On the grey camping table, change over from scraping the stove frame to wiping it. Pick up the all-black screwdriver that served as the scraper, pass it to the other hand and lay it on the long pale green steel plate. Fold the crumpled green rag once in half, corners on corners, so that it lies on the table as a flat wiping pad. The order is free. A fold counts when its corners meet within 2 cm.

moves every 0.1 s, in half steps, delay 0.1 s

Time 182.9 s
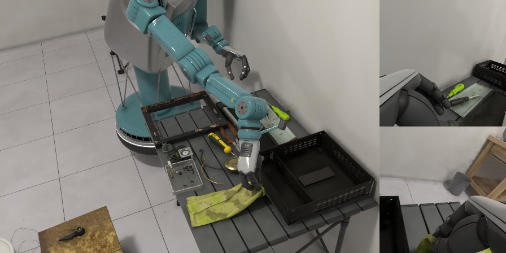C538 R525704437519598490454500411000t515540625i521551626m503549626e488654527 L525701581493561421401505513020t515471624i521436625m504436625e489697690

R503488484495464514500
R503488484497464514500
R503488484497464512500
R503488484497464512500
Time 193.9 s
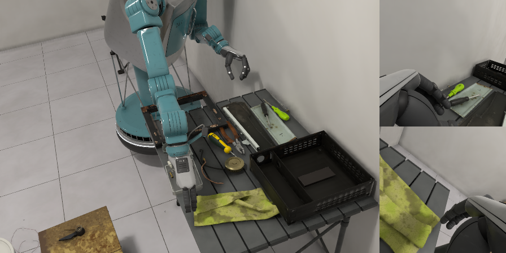C538 R477710438498599510512510401078t515500625i521594626m504594626e458673526 L525701581493561421401505513020t515471624i521436625m504436625e489697690

R527498506512492501500
R527498506510492501500
R526498504510492501500
R524500502510492501500
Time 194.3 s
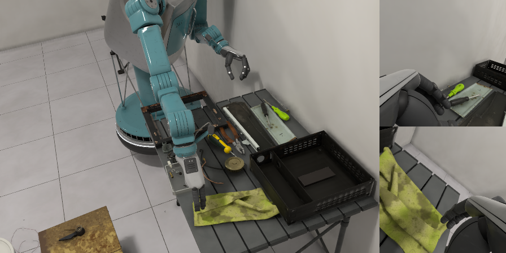C538 R484710440496598519518520404080t515500625i521594626m504595626e461667522 L525701581493561421401505513020t515471624i521436625m504436625e489697690

R520502504510492501500
R516508505508496501500
R510514501
R504518500500500500500
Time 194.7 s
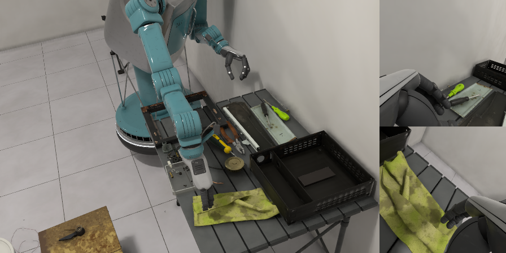C538 R488710441494597525522526406080t515500625i521594626m504595626e463664519 L525701581493561421401505513020t515471624i521436625m504436625e489697690

R502518500
R500516502
R500512500
hold
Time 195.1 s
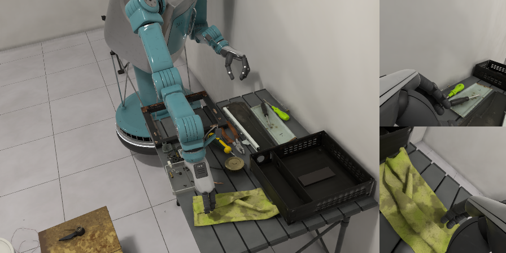C538 R488714441494597525522526406080t515500625i521594626m504595626e463664520 L525701581493561421401505513020t515471624i521436625m504436625e489697690

R500502500
hold
hold
R500508500
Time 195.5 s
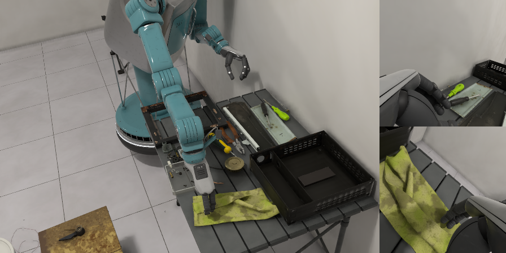C538 R488714441494597525522526406080t515500625i521594626m504595626e463664520 L525701581493561421401505513020t515471624i521436625m504436625e489697690

R500514500
R500514500
R498508500
R496504498500498500500
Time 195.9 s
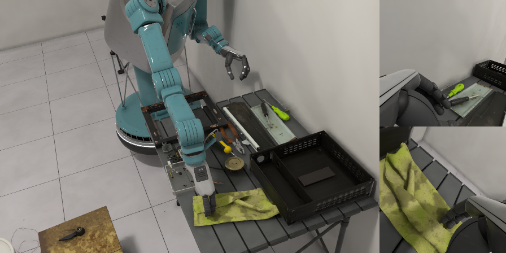C538 R488717441494597525522526406080t515500625i521594626m504595626e463665520 L525701581493561421401505513020t515471624i521436625m504436625e489697690

R494502497500496500500
R489500493498492500500
R485500491498490500500
R483500489498488500500
